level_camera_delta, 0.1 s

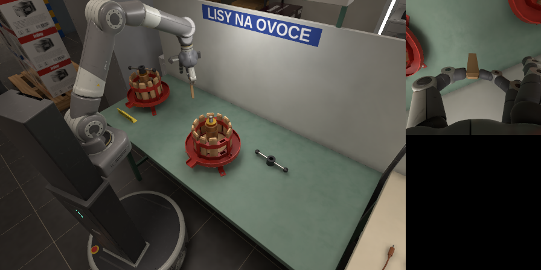R -117 696 1133, 0 100 1, -27 -1 96, 22, tips 0 -25 159, 30 109 168, 0 20 161, -30 110 169. Base. Camera 926, -5 70 71, 100 7 0

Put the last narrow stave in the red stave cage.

R525471454499517500485t500504498i500500500m500495497r500501500 B500500500
